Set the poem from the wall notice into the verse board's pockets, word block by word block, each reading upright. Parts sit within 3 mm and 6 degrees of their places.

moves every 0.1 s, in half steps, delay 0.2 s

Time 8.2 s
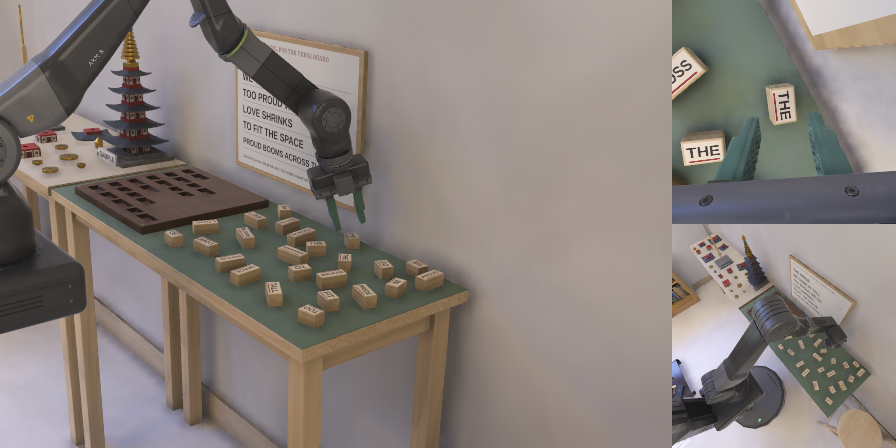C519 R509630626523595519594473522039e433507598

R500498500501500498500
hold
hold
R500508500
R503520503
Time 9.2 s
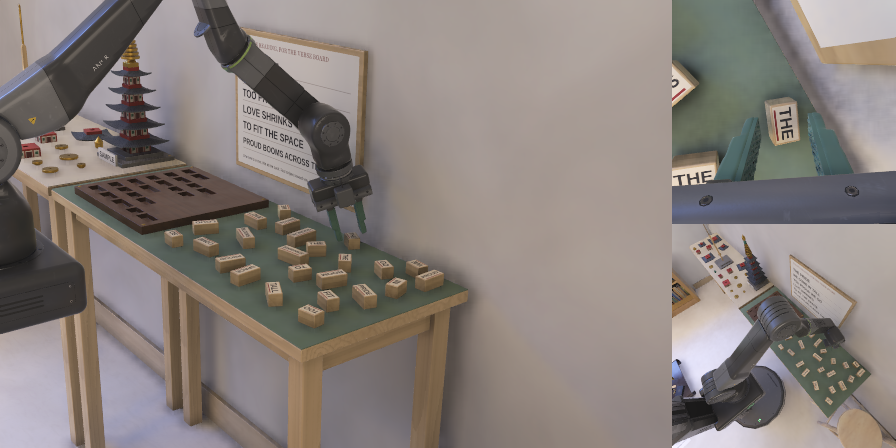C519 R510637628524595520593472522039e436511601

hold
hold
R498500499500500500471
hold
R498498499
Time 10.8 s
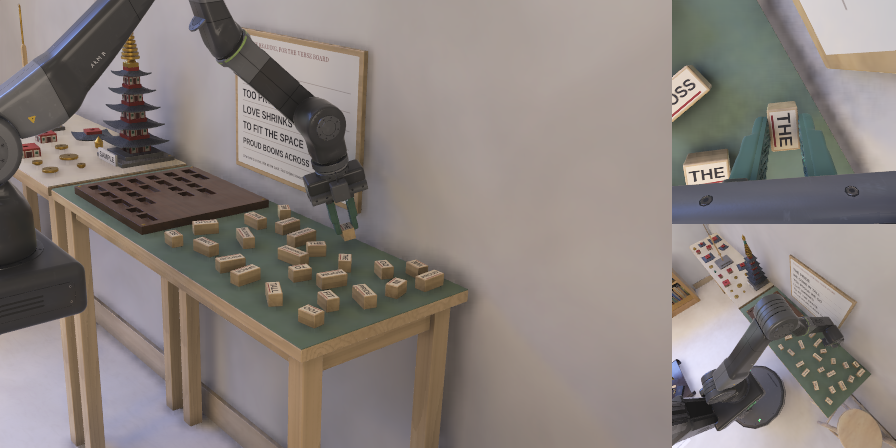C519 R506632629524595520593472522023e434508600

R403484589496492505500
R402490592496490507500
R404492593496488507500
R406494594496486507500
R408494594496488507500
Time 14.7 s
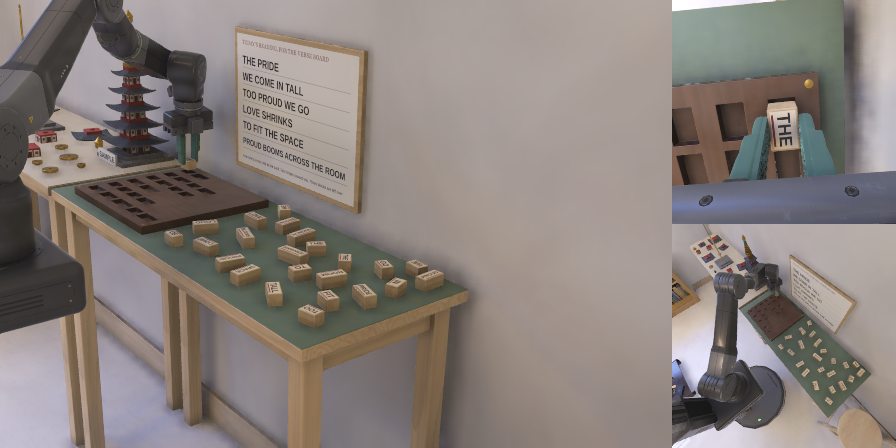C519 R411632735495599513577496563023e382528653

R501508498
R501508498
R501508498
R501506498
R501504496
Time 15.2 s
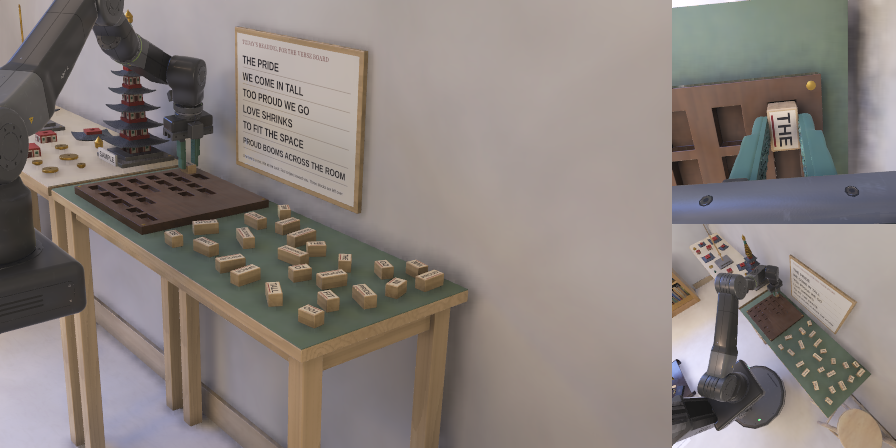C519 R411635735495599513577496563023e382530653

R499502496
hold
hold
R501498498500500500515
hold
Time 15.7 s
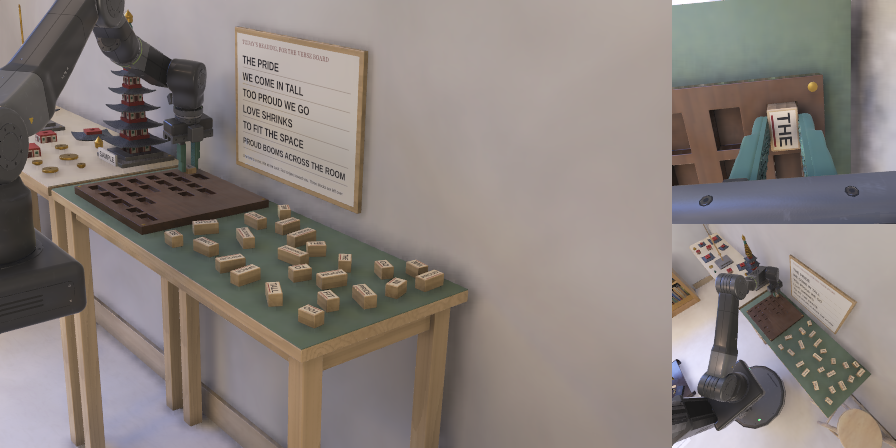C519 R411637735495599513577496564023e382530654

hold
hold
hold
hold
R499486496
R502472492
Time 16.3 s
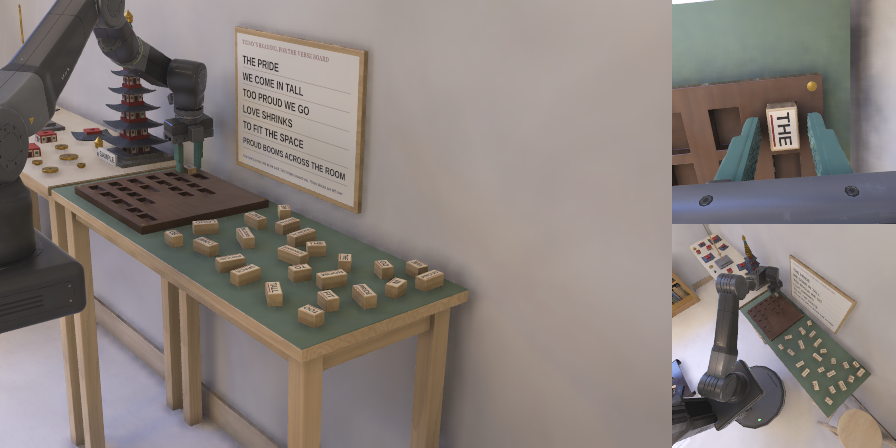C519 R411637735495599513577496563038e382530654

R517464470
R534464441500502500500
R550474415498504499500
R561484399498504499500
R565490392498504499500
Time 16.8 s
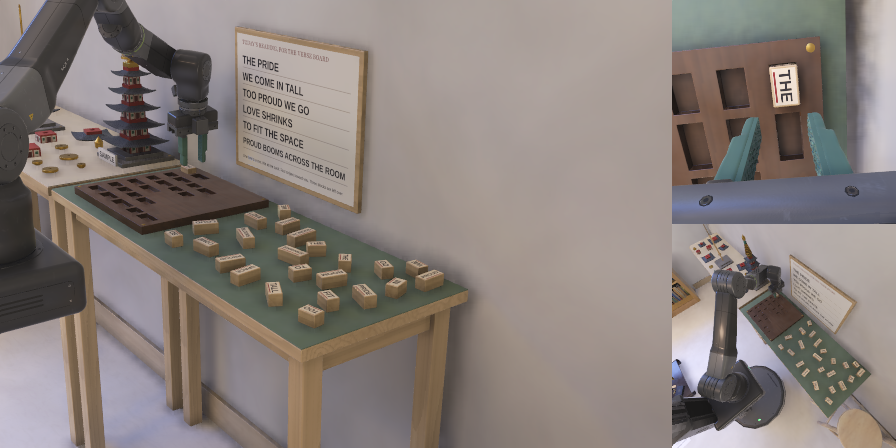C519 R417630726495599513578495563038e384523649

R563492389496506499500
R563492389496506499500
R565492390496506499500
R565494390
R565494390496504501500
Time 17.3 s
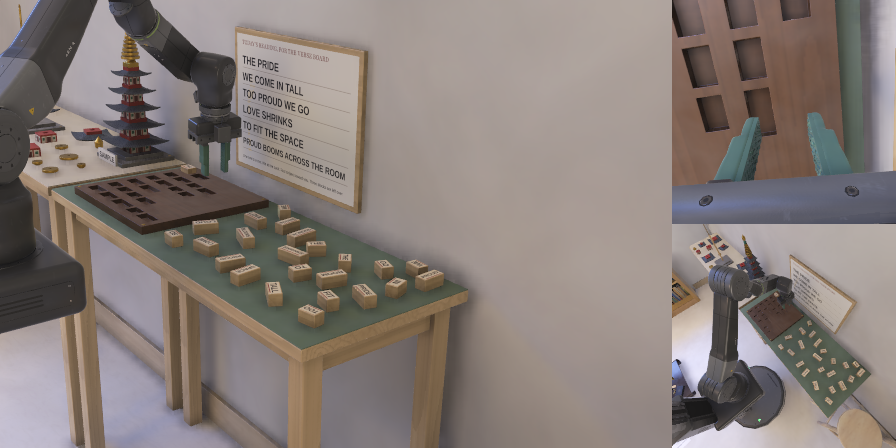C519 R435627696496599511581496559038e394508635

R565494390496506501500
R565496390496506499500
R565496390496506499500
R565496390496506499500
R563498389496506499500
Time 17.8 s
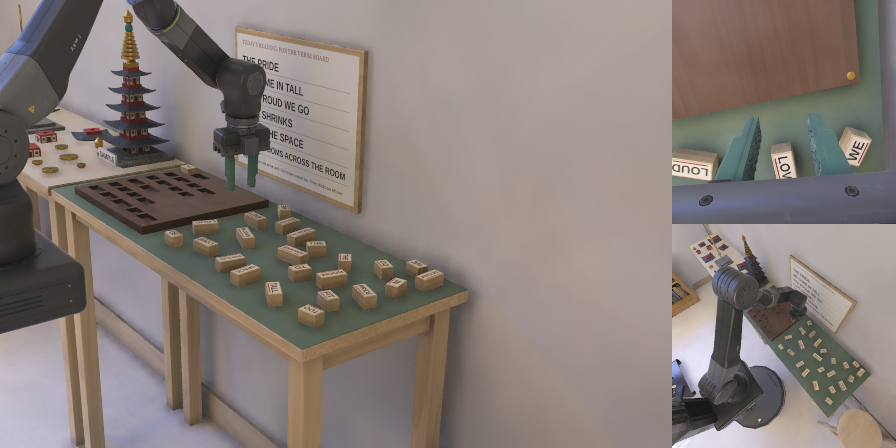C519 R453627666497600509584498555038e405501622

R563498389
R565498392498504499500
R565500392496506499500
R565500392496506499500
R563500391496506499500
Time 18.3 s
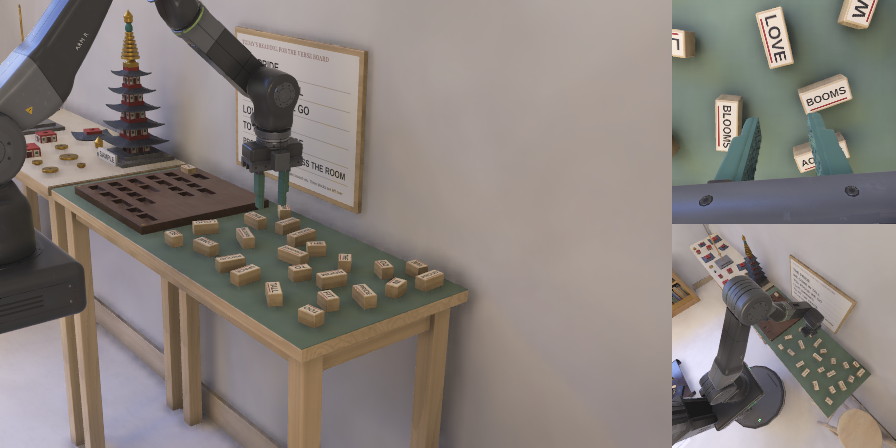C519 R471626636497600507586499551038e416498607

R563502389497506497500
R565502392497506497500
R565502392496506499500
R565504392496506499500
R563504391496504499500
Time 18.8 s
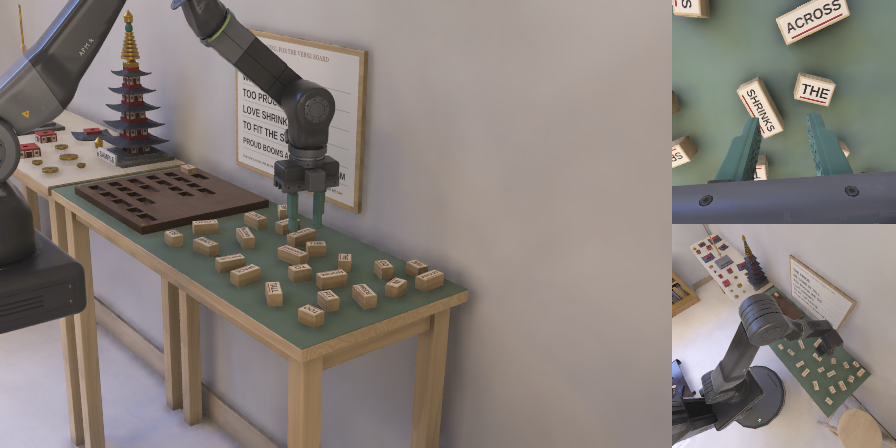C519 R489627606498600504589499546038e428499593

R562504393496504499500
R561502397497506497500
R555504404497506497500
R546504422496506499500
R534506439
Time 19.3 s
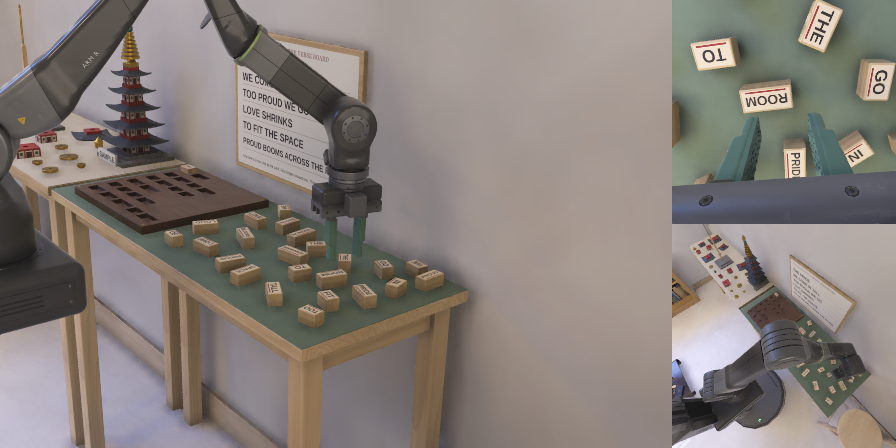C519 R507628576499600502591500541038e439505578

R522506461499502498500
R511506478499502498500
R504502493
R501500498
hold
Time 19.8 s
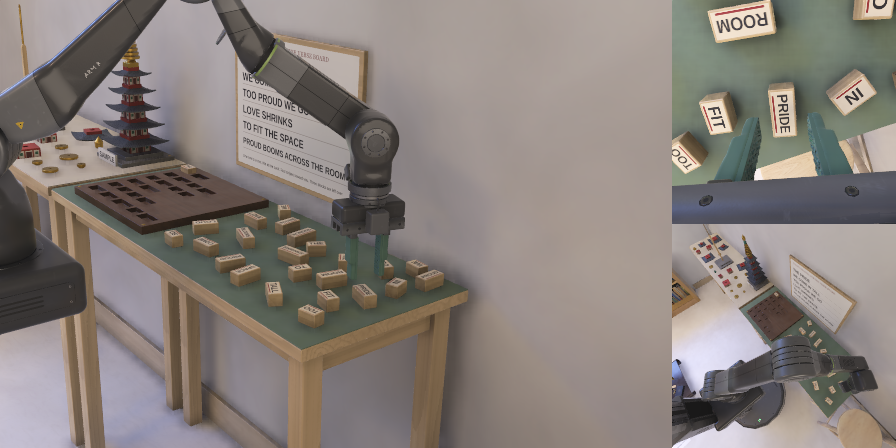C519 R515630564500600500592500539038e445510570

hold
hold
hold
R496498501
R495498503
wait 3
R496508499
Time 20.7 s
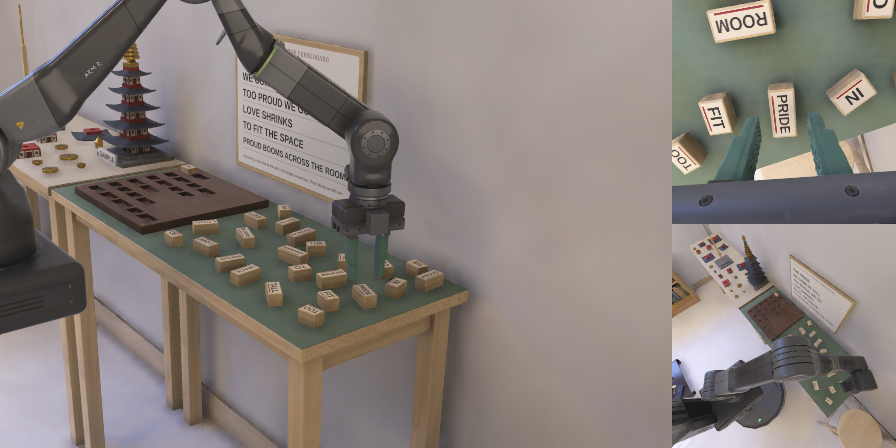C519 R515631564500600500592500538038e445510571

R496520499
R496530499
R496532499
R498524499
R498514499
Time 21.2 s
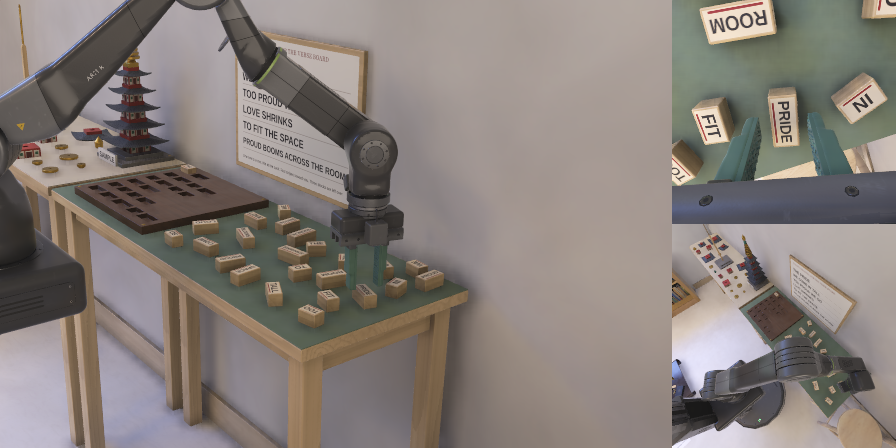C519 R514636564500600500592500538038e447512571

R498506499
hold
hold
R498496499500500500472
hold
R498498501
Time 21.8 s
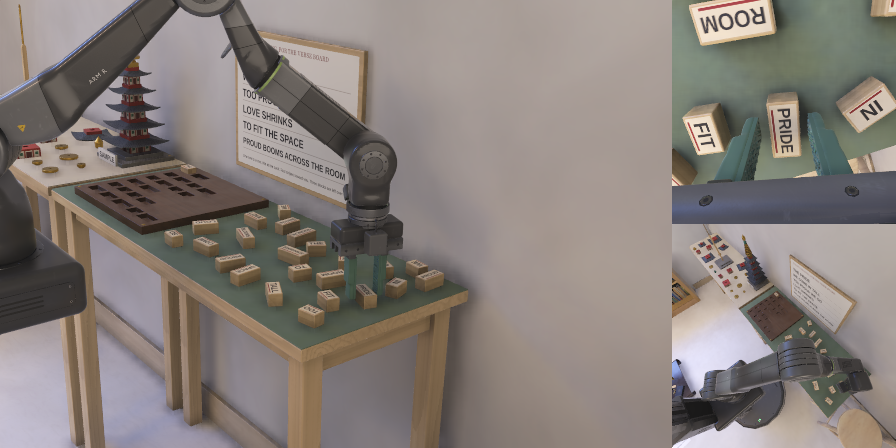C519 R514639564500600500592500538038e449515571

hold
hold
hold
hold
hold
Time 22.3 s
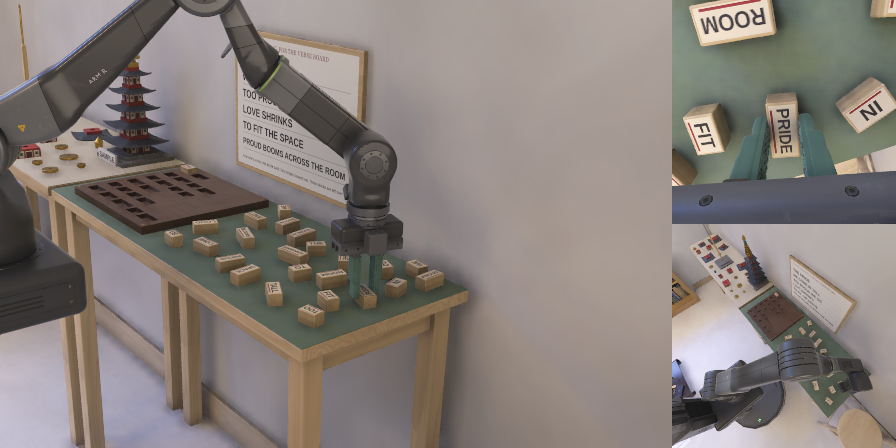C519 R514639564500600500592500538023e449515571

R498498499
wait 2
R498486499
R495470503
R486454521
R473446544
R455456575
R440474599500498500500
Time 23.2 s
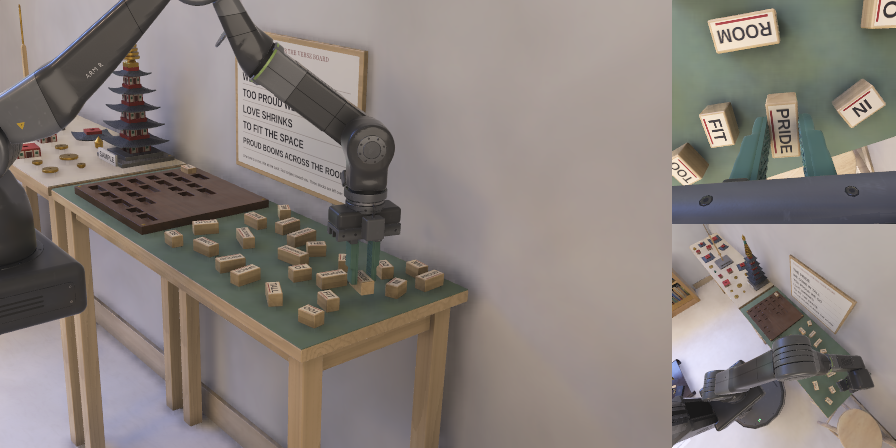C519 R512632567500600500592500538023e446511572

R435486610500496500500
R432490612500494500500
R432492612500494500500
R434492612502494501500
R432494612501494502500
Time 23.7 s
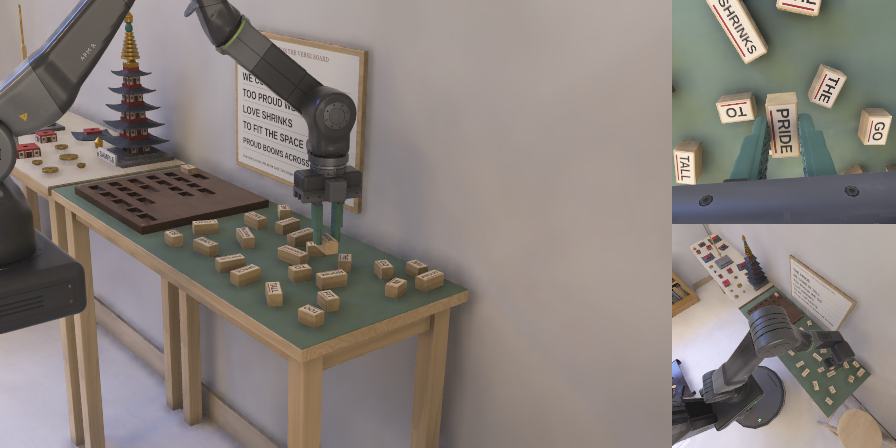C519 R496626595501600499591500541023e433501585

R433496610502494501500
R434496612500494500500
R432496612500494500500
R435496610502492501500
R435498610502492501500
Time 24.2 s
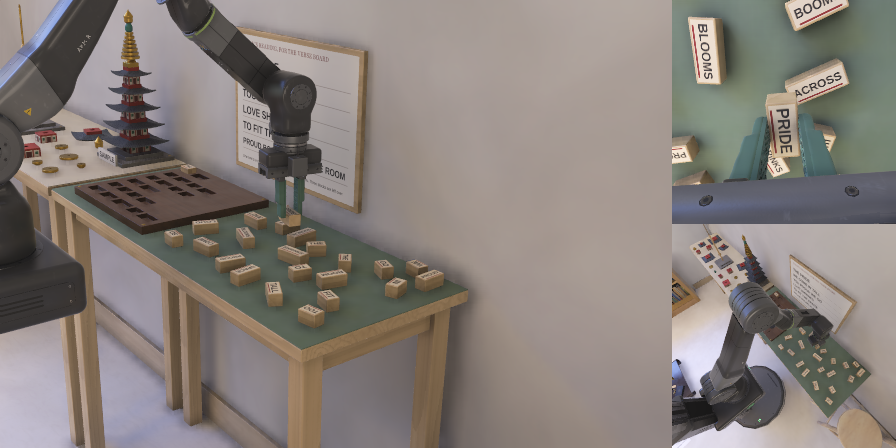C519 R478625626500600499589500547023e421498601

R435498610502494501500
R433500610502494501500
R433500610500494500500
R435500610500494500500
R435500610502494501500
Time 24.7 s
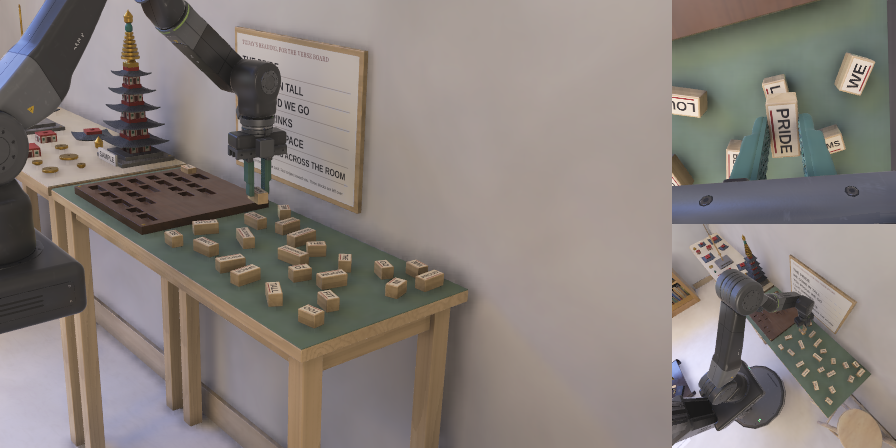C519 R460625656500600500585500552023e409499616

R435502610502494501500
R435502610502492501500
R435504610502492501500
R435504610502494501500
R435504608500494500500
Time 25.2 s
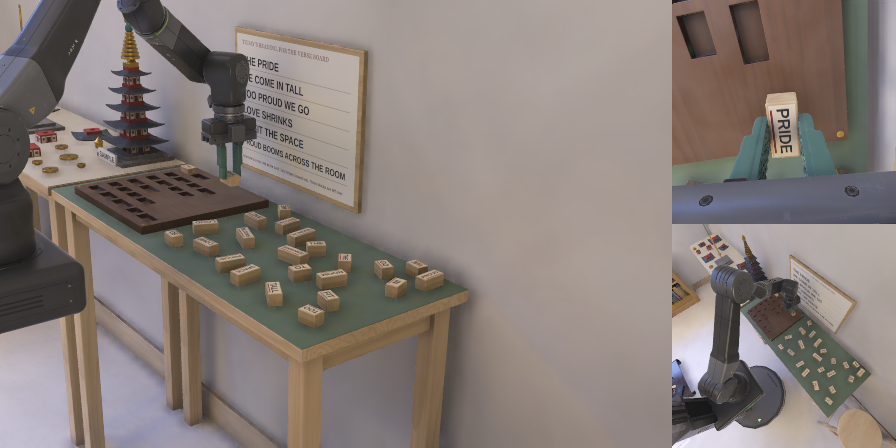C519 R441626688500600500582500558023e398506631

R439504603500494500500
R443506596502494501500
R452506578502494501500
R462506560502494501500
R476508539
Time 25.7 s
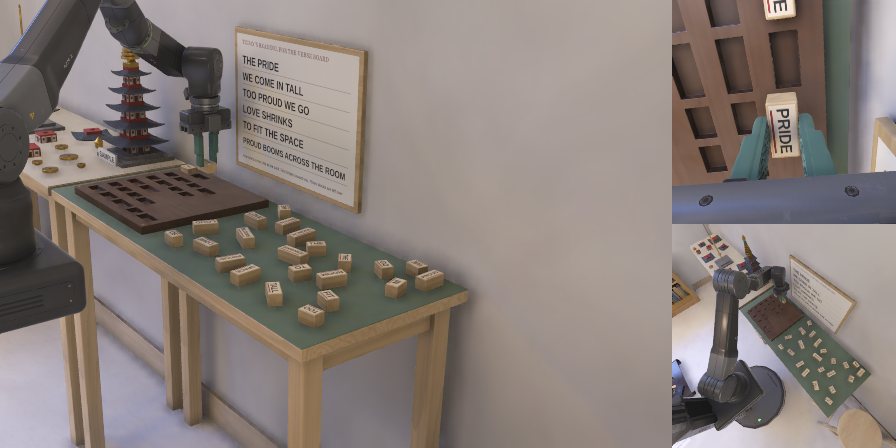C519 R425628717500600499578500562023e388519646

R488508519
R494504507
R498500499
hold
hold
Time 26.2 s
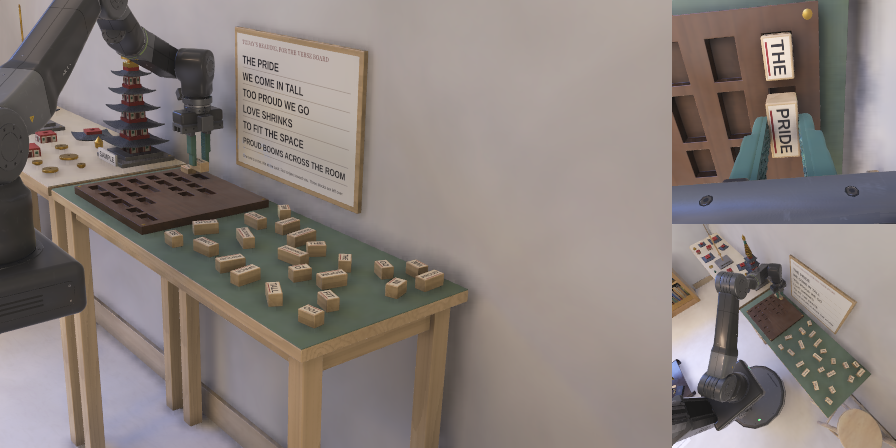C519 R420630725500600500577500564023e385526651

hold
hold
R501498496
R502496494
hold
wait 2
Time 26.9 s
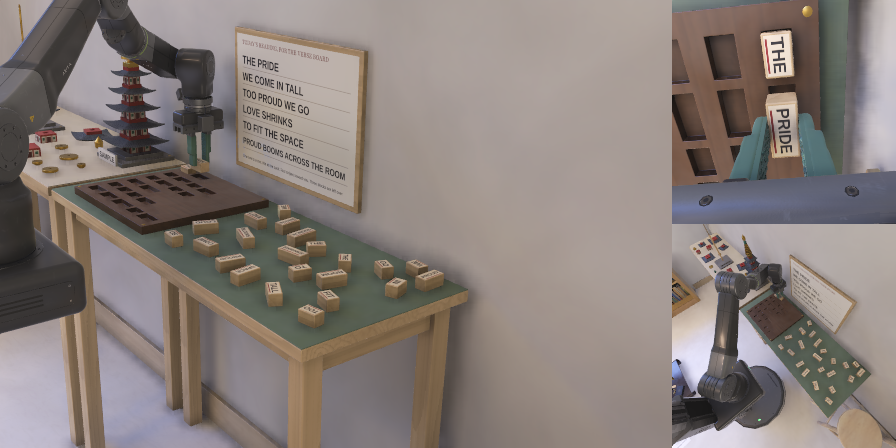C519 R420630724500600500577500564023e385526651

R501500498
R501504498
R501508498
R500510500
R500508500
R499508498
R499508498
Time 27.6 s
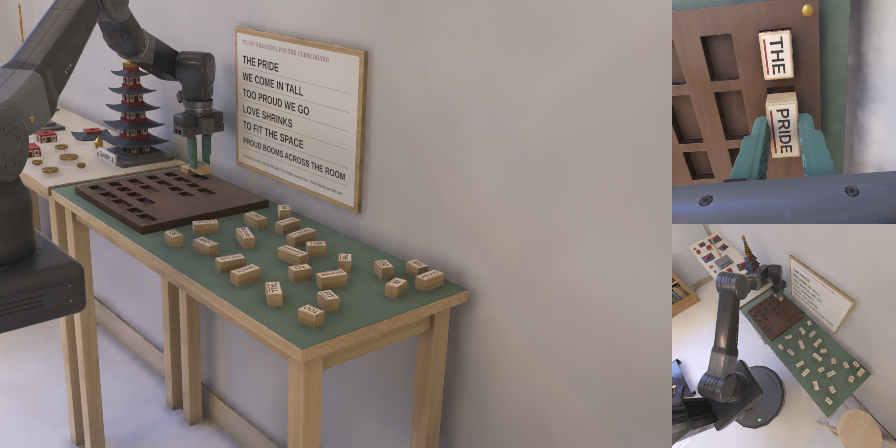C519 R420632724500600500577500564023e385527651

R499508498
R501508498
R501510498
R501508498
R501508498
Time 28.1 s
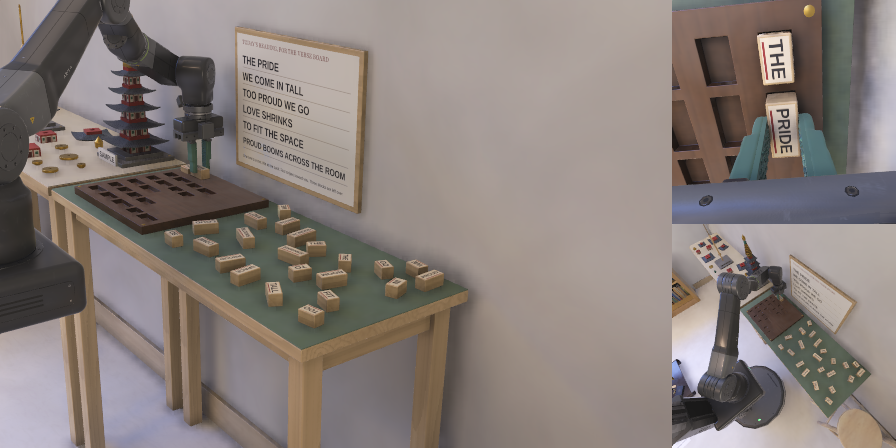C519 R420635724500600500577500564023e385529652

R501506498
hold
hold
R499500498501500498515
hold
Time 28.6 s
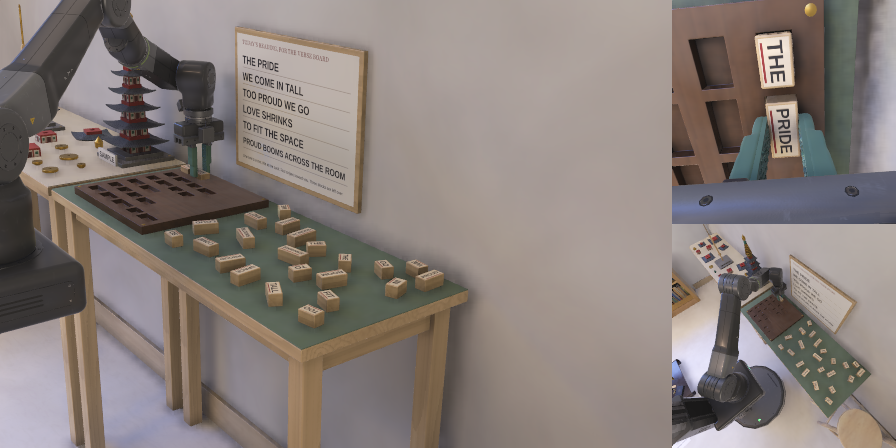C519 R420637724500600500577500564023e385530653

hold
R501498498
hold
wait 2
R499486498
R502474492
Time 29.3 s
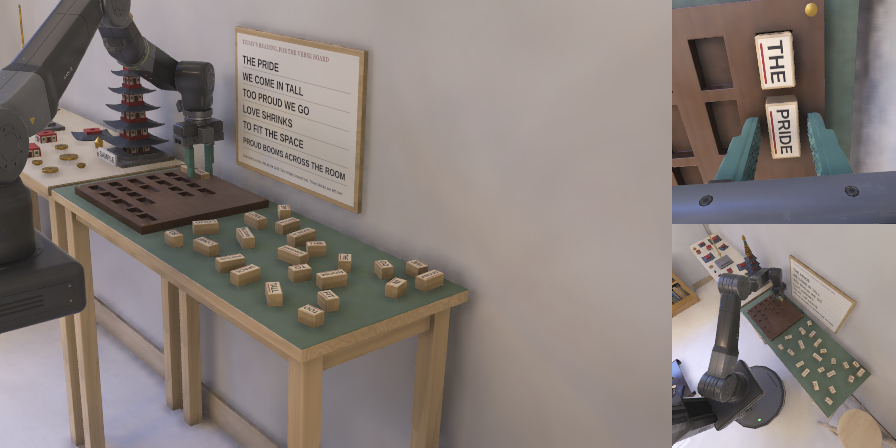C519 R420637724501600500577499564038e385530653

R514464473502502501500
R530460453502506499500
R547464430504512495500
R559476413506516493500
R567486405506520493500
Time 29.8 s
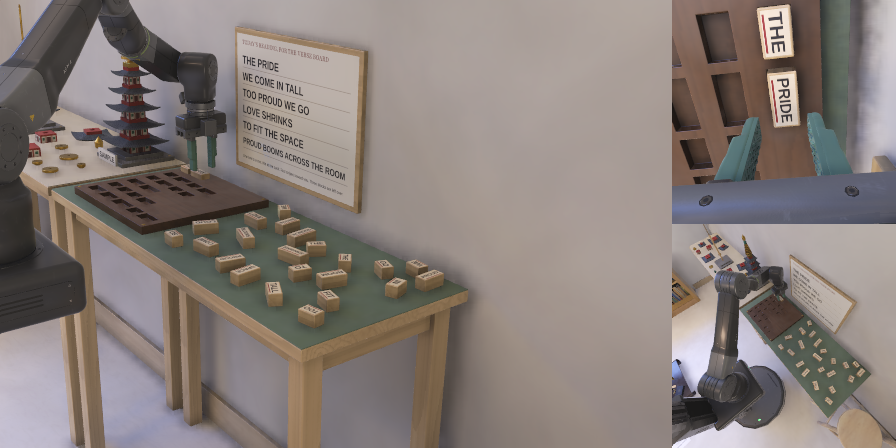C519 R424630719501600501578498562038e386522648

R571490406506520493500
R574494409508520494500
R578496412508520494500
R581500415508520494500
R582504420508520494500
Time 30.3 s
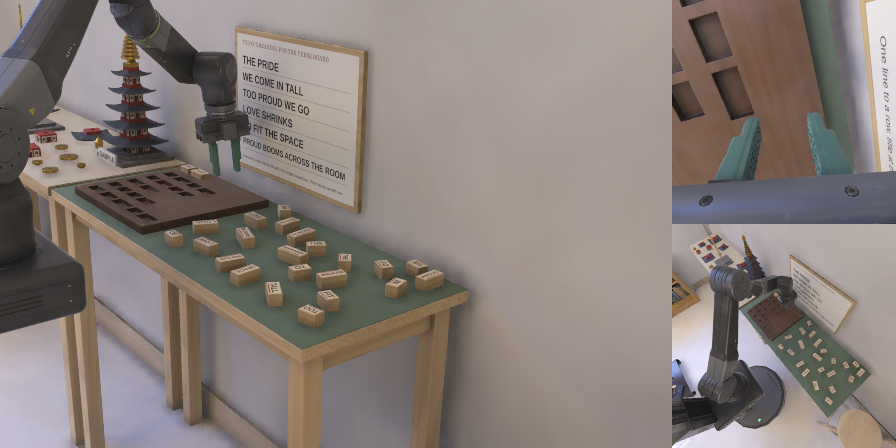C519 R442627695508599507588490547038e395508634

R580508425508520494500
R578508433508520494500
R566508444507518496500
R550510458506516495500
R533510474505512497500
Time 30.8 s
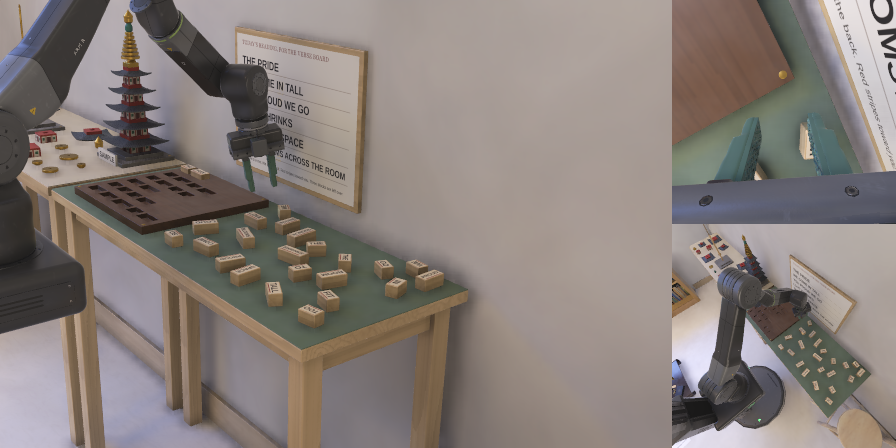C519 R465629674515598513594482528038e407504624

R519508485502506499500
R509504492501502498500
hold
hold
hold
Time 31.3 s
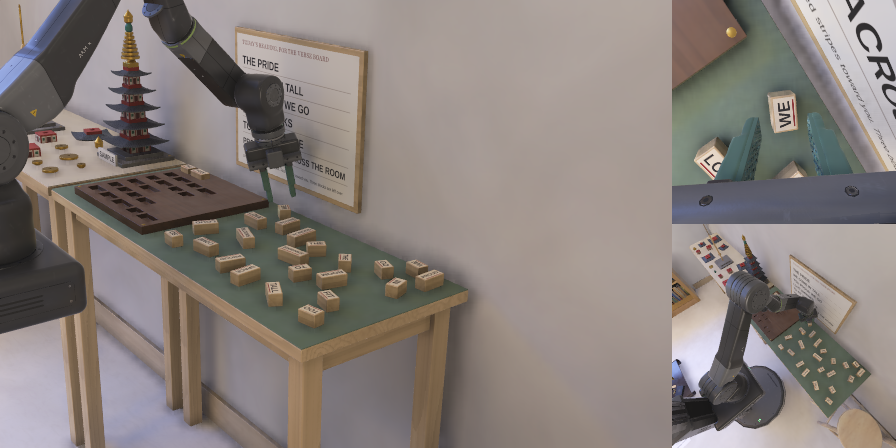C519 R473631667518597515596479519038e412506622

hold
hold
R498498501
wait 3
R501510498
R502522501
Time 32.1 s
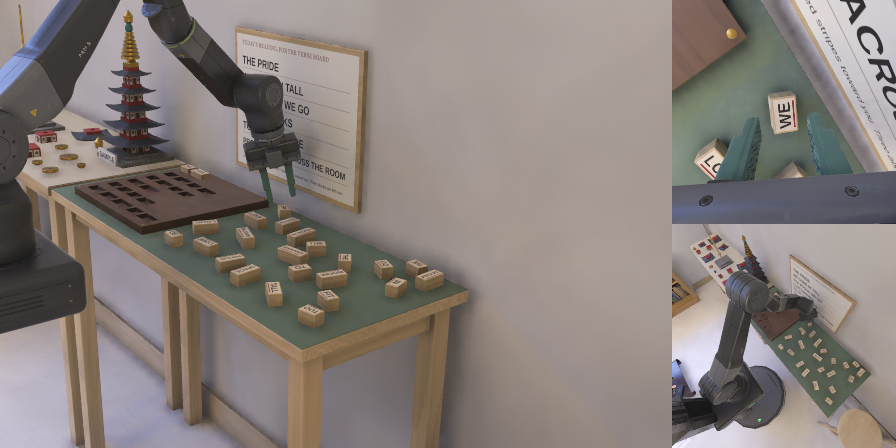C519 R473631667518597515596479519038e412506622

R506530502
R506530502
R504524501
R502514501
hold
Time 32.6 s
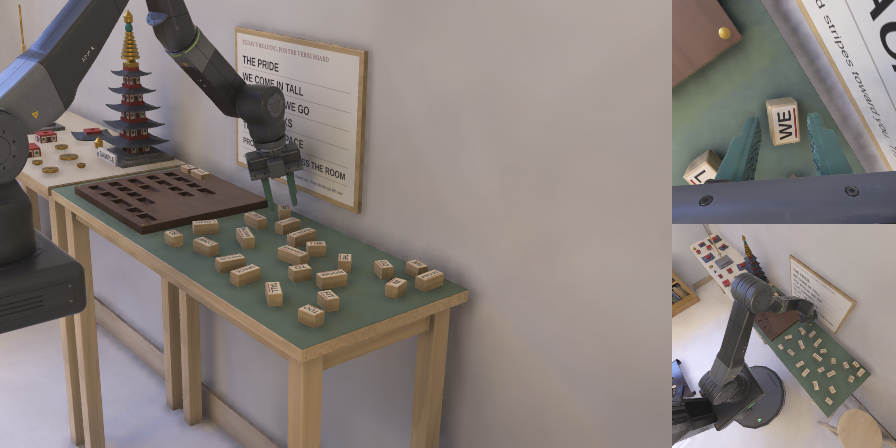C519 R474637668518597515596479519038e414510624

hold
R500498500500500500472
hold
hold
R499498498
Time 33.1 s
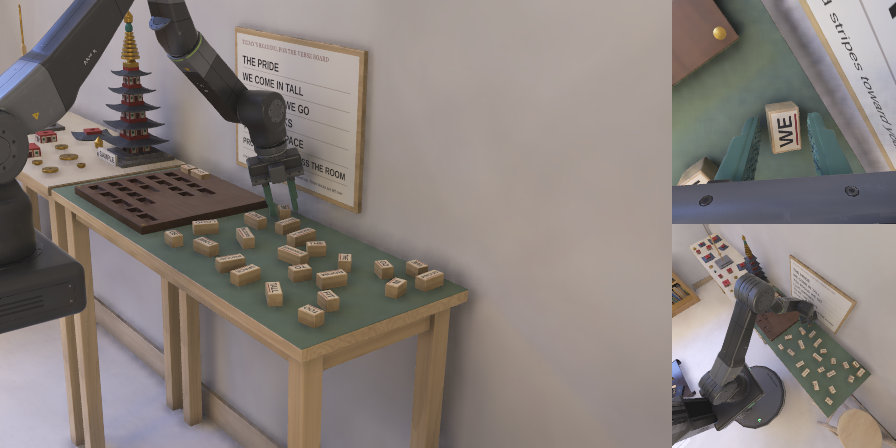C519 R475639668518597515596479519038e415511625

hold
hold
hold
hold
R499494498
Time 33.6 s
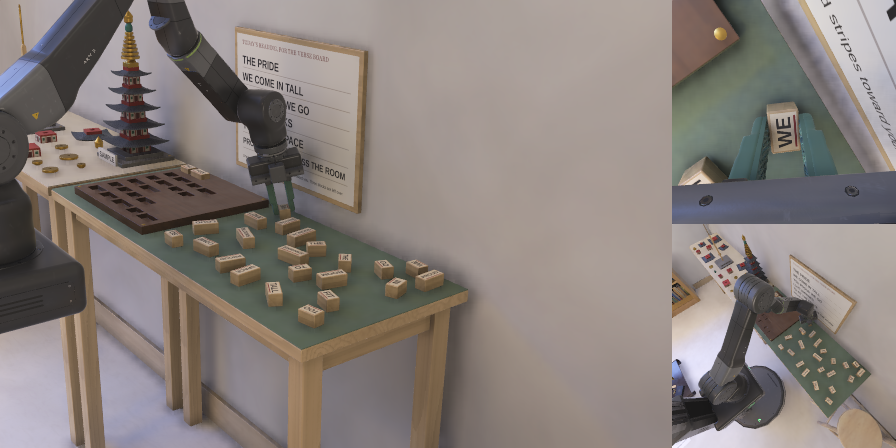C519 R474639668518597515596479519024e415511625

R495482496
R488464499
R478452504502502501500
R459454519501512502500
R441462537501524504500
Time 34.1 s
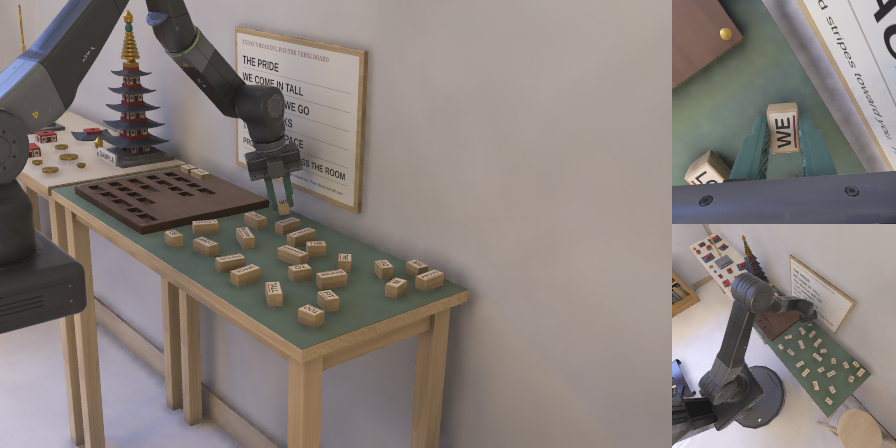C519 R473635668518597515596479519023e413508624

R434474549504542507500
R434484554505558510500
R434492554505568512500
R434492556507572512500
R434494556507572510500
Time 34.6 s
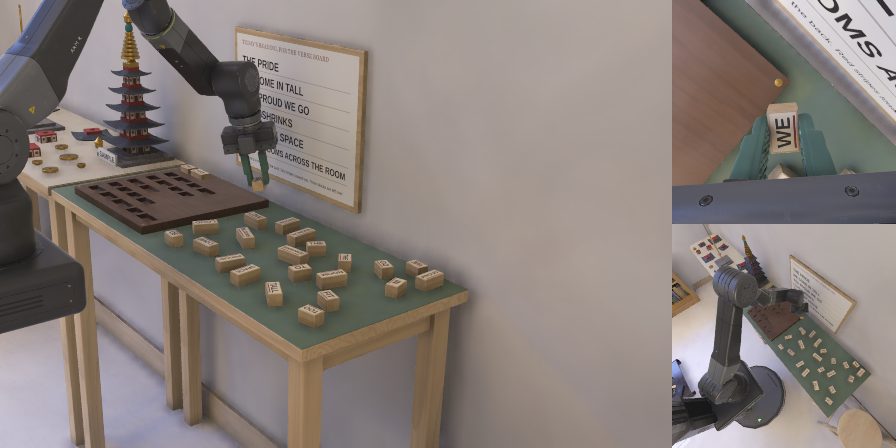C519 R458626679517598512598484488023e402503626

R434494554505574510500
R434496554504574509500
R434498556504574507500
R434500556505574506500
R434500554505574506500
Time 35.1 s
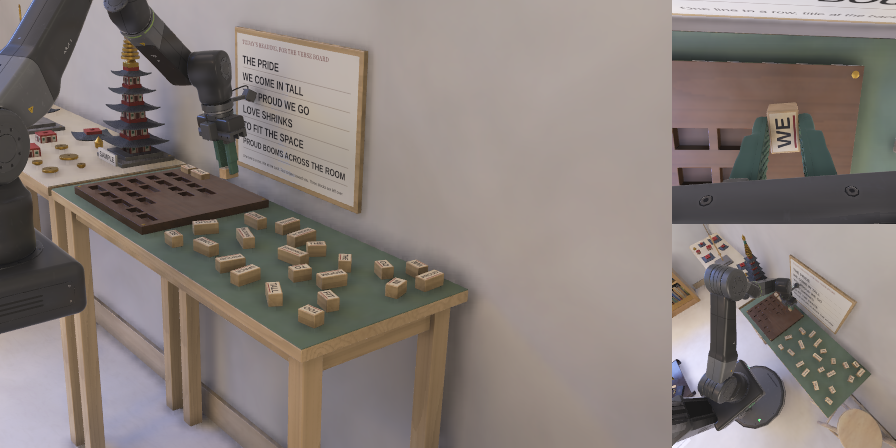C519 R440625694514599505568494426023e392506634

R434502554505574506500
R434502554503574505500
R434504554501574502500
R434504554502574501500
R437506551502574501500
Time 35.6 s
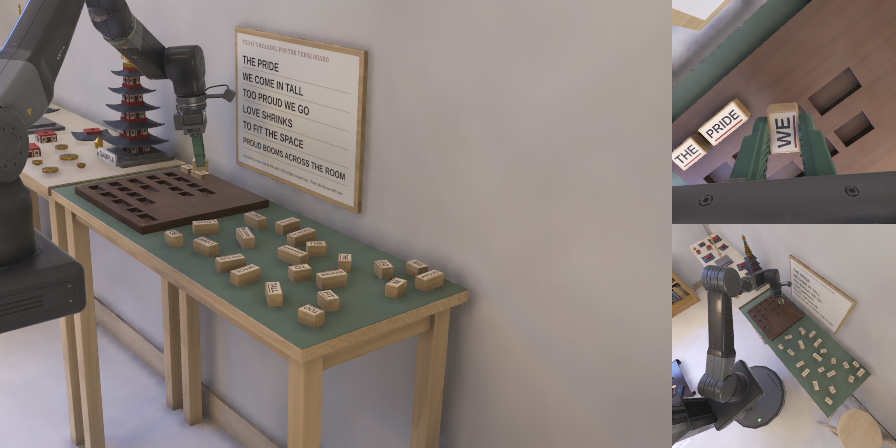C519 R422626710511599499503499400023e382513643

R443508546502574501500
R453510539502566501500
R464510529501556498500
R476508518501540498500
R487506509500524500500
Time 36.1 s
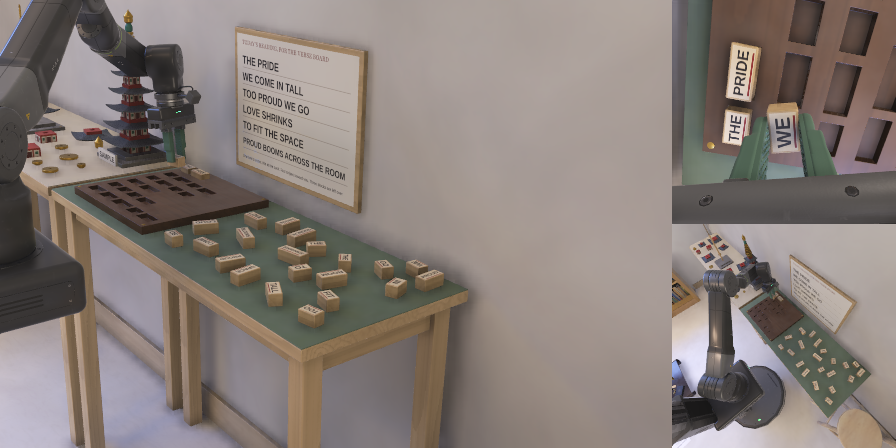C519 R406629724508599493439499421023e374524652

R496502501502512501500
hold
hold
hold
hold
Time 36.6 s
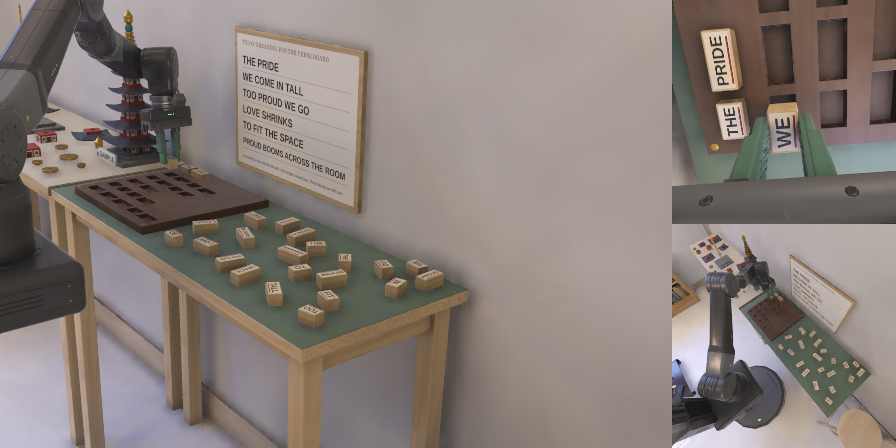C519 R402630727507599491423500436023e373528654

R501502498498500499500
R501508498
R501510498498498499500
R501508496498498499500
R501508496
R501508498
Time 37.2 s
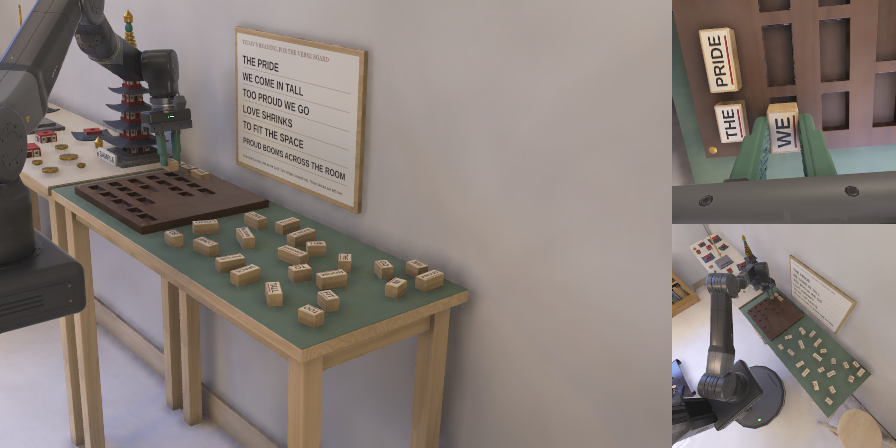C519 R402632727507599490424499436023e373530655

R501508498
R499508498
R499508498
R499508498
R501512498
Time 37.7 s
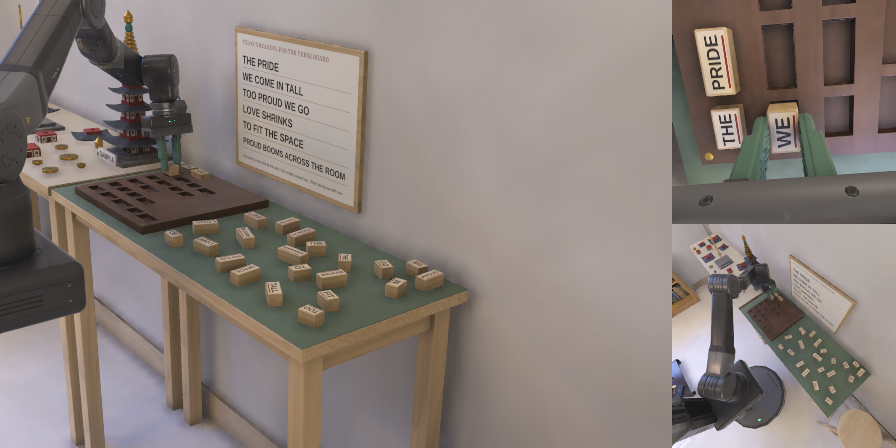C519 R402635727508599489424499435023e373532656

R501514498
R501504498
R499498498
hold
hold
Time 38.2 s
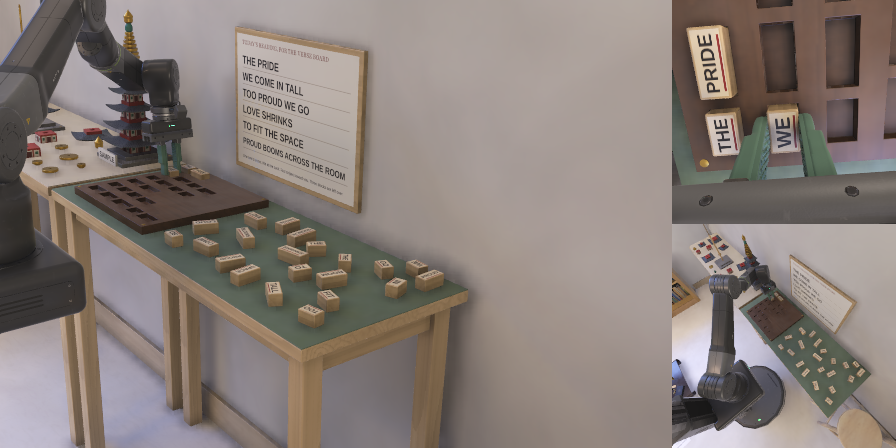C519 R402638727508599490424499435023e373533657

R499498498500500500515
hold
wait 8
R501498496
hold
hold
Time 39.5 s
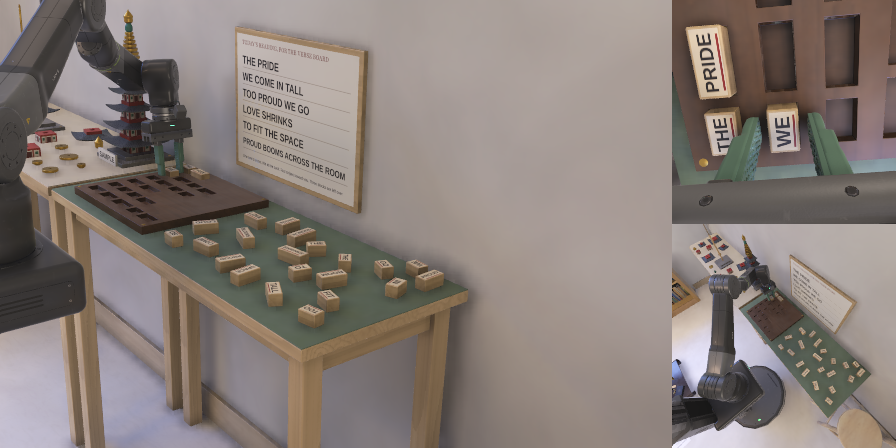C519 R402637727508599490424499435038e373533657

hold
R501486498
R502472492
R510460465
R521458435
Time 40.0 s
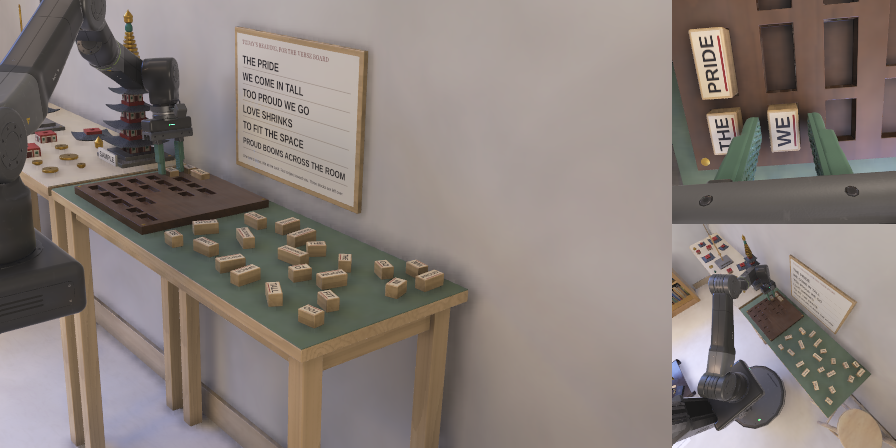C519 R403636727508599489424499435038e373532656

R531466407502498501500
R537480386503496503500
R543486375503496503500
R541488372501498502500
R541492374501498502500
